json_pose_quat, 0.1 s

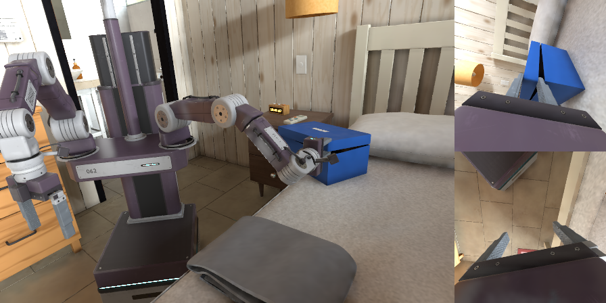R 481 -94 639, 0 0 -100, 44 90 0, 110. L 228 704 668, -73 68 -9, 8 -5 -100, 35. Camera 1081 320 1025, -93 5 -37, 9 99 -8
{"right": {"position": [0.481, -0.094, 0.639], "rotation": [0.001, 0.225, 0.974, -0.001], "gripper": 0.110}, "left": {"position": [0.228, 0.704, 0.668], "rotation": [0.620, -0.674, -0.304, 0.263], "gripper": 0.035}}

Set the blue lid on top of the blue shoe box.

{"left": {"position": [0.232, 0.709, 0.668], "rotation": [0.621, -0.673, -0.305, 0.262], "gripper": 0.020}}
